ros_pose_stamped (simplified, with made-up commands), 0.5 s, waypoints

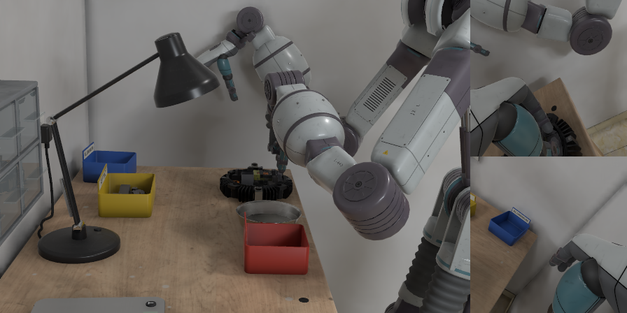R 645 -321 207, 0 0 -100, 99 10 0, 119, tips 21 -14 152, 30 130 154, 6 130 155. L 420 -44 84, 0 -1 -100, -20 98 -1, 7, tips 22 -39 153, 24 -77 155, 9 -54 92. Base. Camera 396 1662 567, 8 -96 -27, -100 -9 3
right_pose: {position: {x: 0.6446, y: -0.3205, z: 0.2075}, orientation: {x: 0.670, y: 0.742, z: -0.001, w: 0.001}}
right_gripper: {position: 0.1190}
right_thumb: {thumb_x: 0.0213, thumb_y: -0.0136, thumb_z: 0.1519}
right_index: {index_x: 0.0300, index_y: 0.1296, index_z: 0.1536}
right_middle: {middle_x: 0.0057, middle_y: 0.1302, middle_z: 0.1545}
left_pose: {position: {x: 0.4195, y: -0.0445, z: 0.0837}, orientation: {x: 0.102, y: -0.995, z: 0.004, w: 0.000}}
left_gripper: {position: 0.0066}
left_thumb: {thumb_x: 0.0216, thumb_y: -0.0386, thumb_z: 0.1529}
left_index: {index_x: 0.0235, index_y: -0.0767, index_z: 0.1549}
left_middle: {middle_x: 0.0088, middle_y: -0.0545, middle_z: 0.0924}
base: {forward: 0.0000, left: 0.0000, turn_left: 0.000}

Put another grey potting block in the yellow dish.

right_pose: {position: {x: 0.6445, y: -0.3206, z: 0.2074}, orientation: {x: 0.670, y: 0.743, z: -0.001, w: 0.001}}
left_pose: {position: {x: 0.4198, y: -0.0431, z: 0.0621}, orientation: {x: 0.103, y: -0.995, z: 0.004, w: 0.001}}
left_gripper: {position: 0.0070}
left_thumb: {thumb_x: 0.0216, thumb_y: -0.0388, thumb_z: 0.1526}
left_index: {index_x: 0.0235, index_y: -0.0766, index_z: 0.1549}
left_middle: {middle_x: 0.0088, middle_y: -0.0537, middle_z: 0.0917}
base: {forward: -0.0001, left: -0.0001, turn_left: 0.000}
